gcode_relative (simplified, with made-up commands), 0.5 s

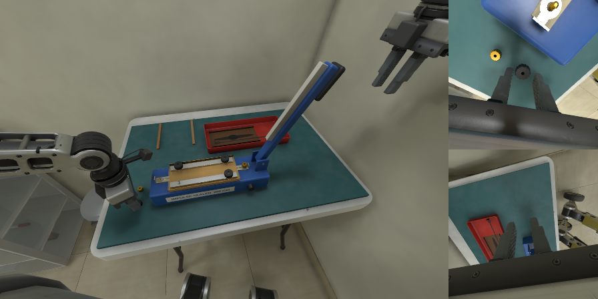R 532 -284 324, 0 0 -100, -94 -34 0, 24. L 298 302 45, 0 0 -100, -75 -66 0, 33. Base. Head 9 47. Camera 119 13 497, 67 11 -73, 16 -99 0

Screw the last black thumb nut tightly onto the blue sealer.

T2 G91 G1 X-0.3 Y-0.1 Z-13.9
